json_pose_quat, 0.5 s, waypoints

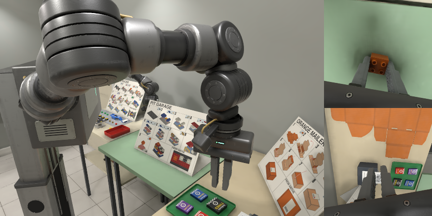R 478 -471 337, 0 0 -100, -83 56 0, 12. L 392 524 20, 0 0 -100, 87 49 0, 31. Base. Camera 318 -863 652, 9 94 -33, 99 -11 -4
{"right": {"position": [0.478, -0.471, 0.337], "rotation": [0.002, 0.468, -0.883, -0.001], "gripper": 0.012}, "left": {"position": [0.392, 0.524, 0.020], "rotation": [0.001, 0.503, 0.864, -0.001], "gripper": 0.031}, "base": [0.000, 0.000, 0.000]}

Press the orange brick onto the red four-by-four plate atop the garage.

{"right": {"position": [0.479, -0.471, 0.336]}, "left": {"position": [0.473, 0.450, 0.090], "rotation": [0.001, 0.486, 0.874, -0.002], "gripper": 0.001}}
